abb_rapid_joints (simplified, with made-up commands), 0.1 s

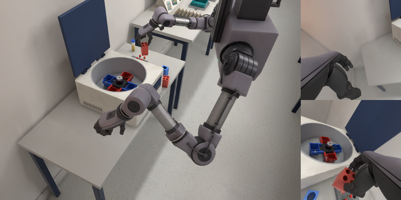R joints -4 53 121 49 -68 10, 459 -410 292, -1 -2 -100, 96 27 -1, 36, tips 14 21 124, 23 72 125, 5 72 125, -12 42 56, -28 40 51. L joints 19 40 122 38 -98 20, 504 399 400, 0 1 -100, -100 0 0, 62, tips 15 -8 125, 24 -85 125, 5 -85 126, -11 -40 66, -27 -38 59. Torso joints 527. Base. Camera 326 979 1183, 4 -70 -71, -100 -9 4
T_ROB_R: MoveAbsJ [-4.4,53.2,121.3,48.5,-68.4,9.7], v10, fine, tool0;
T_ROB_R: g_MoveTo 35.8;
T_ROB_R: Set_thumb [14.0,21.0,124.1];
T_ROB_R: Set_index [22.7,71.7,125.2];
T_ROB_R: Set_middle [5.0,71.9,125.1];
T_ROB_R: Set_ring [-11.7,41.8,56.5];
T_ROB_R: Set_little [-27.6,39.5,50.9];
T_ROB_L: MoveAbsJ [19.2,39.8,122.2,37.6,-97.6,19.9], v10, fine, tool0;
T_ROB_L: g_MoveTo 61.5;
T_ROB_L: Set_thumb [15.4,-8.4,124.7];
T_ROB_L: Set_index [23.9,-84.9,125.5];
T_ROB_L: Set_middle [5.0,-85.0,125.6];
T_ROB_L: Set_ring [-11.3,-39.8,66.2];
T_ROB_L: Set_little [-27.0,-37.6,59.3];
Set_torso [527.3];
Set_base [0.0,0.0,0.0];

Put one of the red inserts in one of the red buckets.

T_ROB_R: MoveAbsJ [8.9,36.9,118.9,47.6,-84.1,-5.3], v800, fine, tool0;
T_ROB_R: g_MoveTo 21.3;
T_ROB_R: Set_thumb [20.4,66.4,103.6];
T_ROB_R: Set_index [20.7,46.7,117.1];
T_ROB_R: Set_middle [5.0,47.8,115.1];
T_ROB_R: Set_ring [-11.6,42.6,55.6];
T_ROB_R: Set_little [-27.5,40.0,50.5];
T_ROB_L: Set_thumb [15.4,-8.3,124.7];
T_ROB_L: Set_index [24.2,-85.2,125.5];
T_ROB_L: Set_middle [5.0,-85.1,125.7];
T_ROB_L: Set_ring [-11.5,-39.8,65.5];
T_ROB_L: Set_little [-27.3,-37.7,59.0];
Set_base [0.0,0.1,0.0];
